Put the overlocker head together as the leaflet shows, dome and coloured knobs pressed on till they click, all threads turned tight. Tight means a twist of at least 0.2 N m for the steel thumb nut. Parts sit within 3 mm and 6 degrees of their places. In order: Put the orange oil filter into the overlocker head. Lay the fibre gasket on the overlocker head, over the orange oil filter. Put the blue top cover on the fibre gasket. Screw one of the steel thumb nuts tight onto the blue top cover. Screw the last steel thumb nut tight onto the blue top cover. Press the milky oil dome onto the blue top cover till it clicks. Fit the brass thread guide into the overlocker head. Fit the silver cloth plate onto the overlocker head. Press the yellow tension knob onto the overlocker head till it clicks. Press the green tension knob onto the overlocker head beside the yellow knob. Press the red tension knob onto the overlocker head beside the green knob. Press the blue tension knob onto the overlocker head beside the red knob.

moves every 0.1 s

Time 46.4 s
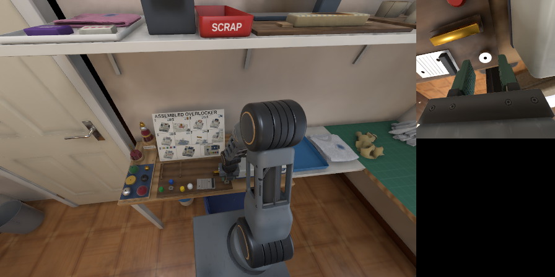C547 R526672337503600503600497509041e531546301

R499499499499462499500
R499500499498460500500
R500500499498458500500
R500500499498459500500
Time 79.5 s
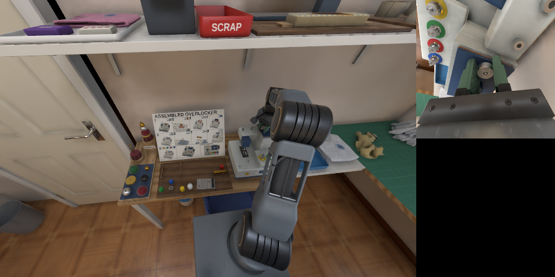C547 R574628385499600500437499578024e551551308

R499500501501534500500
R499500501501548500500
R499501501500555500500
R499501501500558500500
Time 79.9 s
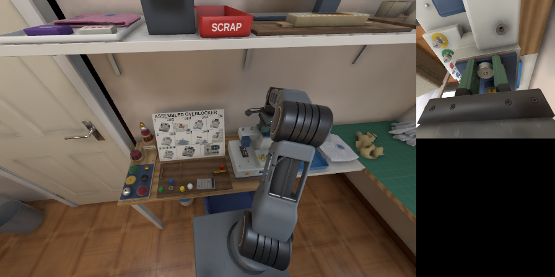C547 R574628385500600500502500600024e551551308

R499501501500558500500
R499501501500557500500
R499501501500557500500
R499501501500557500500
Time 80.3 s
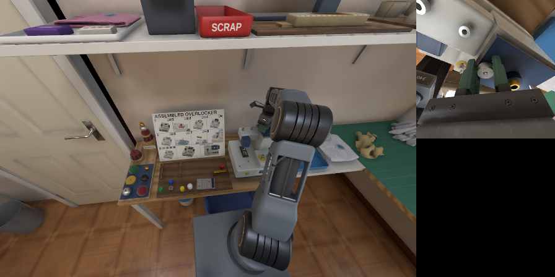C547 R574628385500600500575500566024e551551308

R499501501501558500500
R499501501501557500500
R500501501500557500500
R500501501500557500500
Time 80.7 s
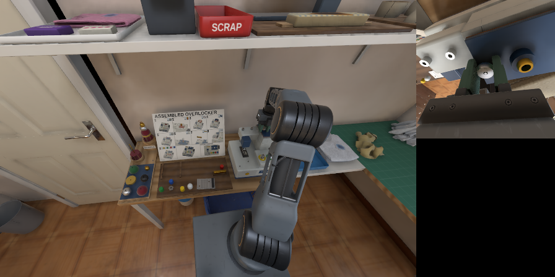C547 R574628385499600500599501489024e551551308

R500501501500557500500
R500501501500557500500
R500501501500557500500
R500501501500557500500
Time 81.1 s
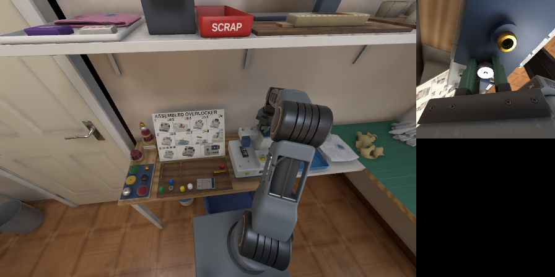C547 R574628385499600500558501418024e551551308

R500501501500556500500
R500501501500557500500
R500501501500556500500
R500501501500557500500
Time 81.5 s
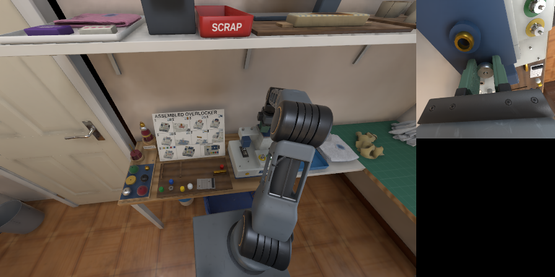C547 R574628385499600500478500402024e551551308

R500501501500557500500
R500501501500556500500
R500501501500556500500
R500501501500555500500
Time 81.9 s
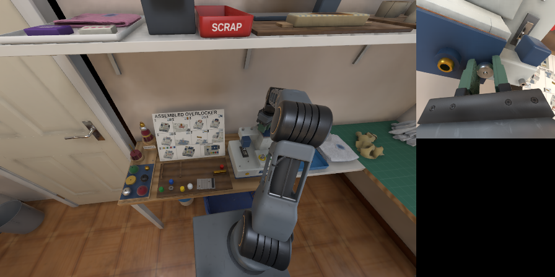C547 R574628385499600500414499449025e551551308

R500500500500484500500
hold
hold
hold
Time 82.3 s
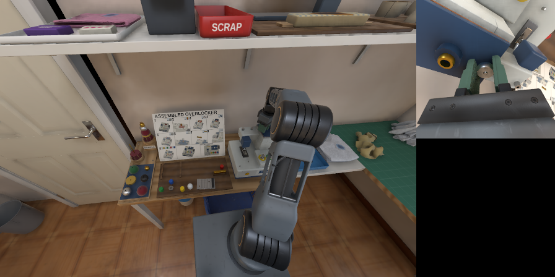C547 R574628385499600500428500431024e551551308

hold
R500500500500499500511
hold
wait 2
R500500500500499500500
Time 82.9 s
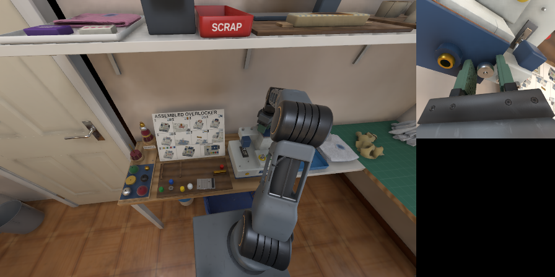C547 R574628385499600500428500430035e551551308

hold
hold
hold
R500490500
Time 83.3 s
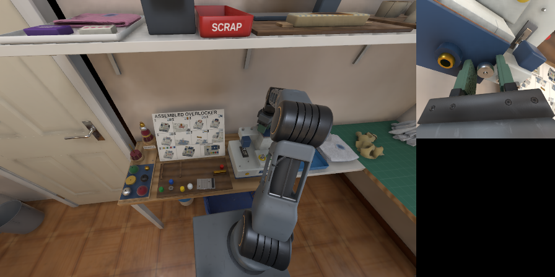C547 R574628385499600500429500430035e551551308

R498480499500499500500
R489478494500496500500
R477483490500492500500
R462492484500486500500
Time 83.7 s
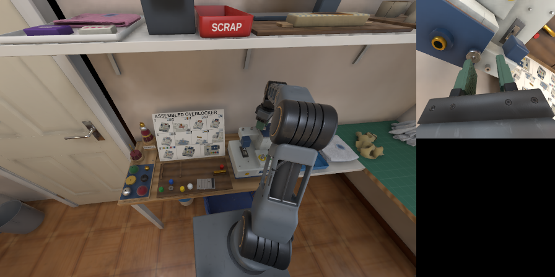C547 R567620382499600500435500424035e548548303

R451498478500480500500
R445504475499476500500
R443507475499473500500
R443510475500470501500
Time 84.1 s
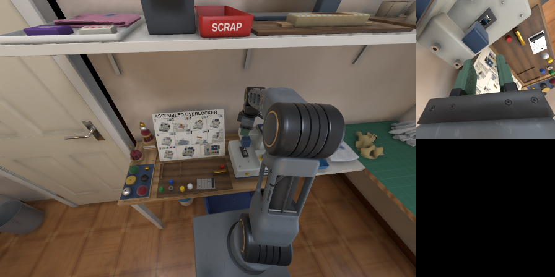C547 R543622371500600500467500406035e540542293

R443511474500468501500
R442513474500466501500
R442515475499465500500
R444516475499464500500
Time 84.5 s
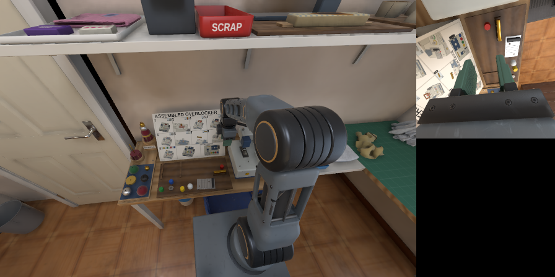C547 R519627360500600500517500401035e534540286

R444516475500463501500
R444517475500462501500
R445518476500463500500
R445520477500463500500
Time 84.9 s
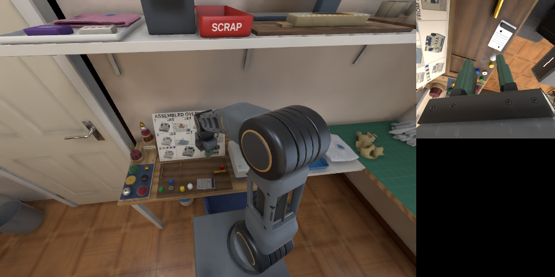C547 R495635349500600500566500425035e528540285

R444522476499464501500
R444524476499465501500
R446526477500466501500
R447528477500468500500
